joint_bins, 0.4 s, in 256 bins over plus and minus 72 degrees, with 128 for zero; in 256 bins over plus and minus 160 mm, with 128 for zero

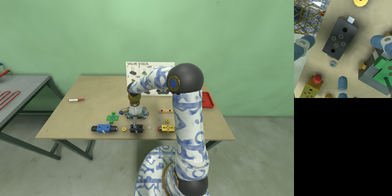R joints -9 30 27 109 -8 53 41, 384 225 94, -20 1 -98, 98 -3 -20, 97, tips 0 -57 147, 48 28 147, -49 28 147. Torso joints 569. Base. Head 0 48. Camera 20 151 732, 67 0 -74, 0 -100 0

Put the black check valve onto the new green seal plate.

127 130 128 128 127 126 127 174 128 128 128 128 128 128 128 128 128 128 128 128 128 128 128
